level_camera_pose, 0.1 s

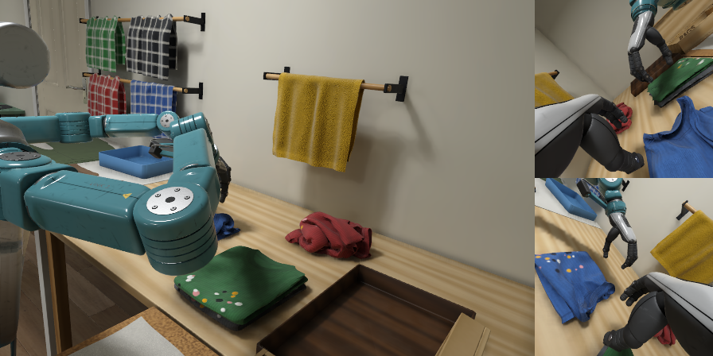R -108 314 821, 3 100 9, 33 -9 94, 60, tips 15 9 125, 21 84 125, 4 84 125. L -131 329 1000, 30 94 -16, -84 34 42, 59, tips 15 -10 124, 21 -84 125, 4 -84 125. Base. Camera 462, 2 28 96, 100 -8 0
R473578455503600509533491594060t500500500i500500500m500500500 L467582500530594484416534542059t500500500i500500500m500500500 B500500500

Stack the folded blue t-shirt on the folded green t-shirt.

L464584502529594484417533546059
